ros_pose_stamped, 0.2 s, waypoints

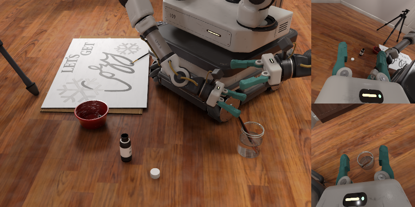R 258 292 184, -44 86 -27, 89 46 0, 72. L 355 342 352, 80 -59 -13, -59 -81 8, 72. Camera 990 768 798, -52 -62 -59, -76 65 -1
right_pose: {position: {x: 0.2584, y: 0.2921, z: 0.1835}, orientation: {x: -0.417, y: -0.680, z: -0.314, w: 0.515}}
right_gripper: {position: 0.0720}
left_pose: {position: {x: 0.3547, y: 0.3424, z: 0.3525}, orientation: {x: 0.723, y: -0.208, z: 0.617, w: 0.232}}
left_gripper: {position: 0.0720}

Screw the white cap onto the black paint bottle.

right_pose: {position: {x: 0.2708, y: 0.2682, z: 0.2408}, orientation: {x: -0.418, y: -0.678, z: -0.315, w: 0.516}}
left_pose: {position: {x: 0.3547, y: 0.3425, z: 0.3524}, orientation: {x: 0.723, y: -0.208, z: 0.617, w: 0.231}}
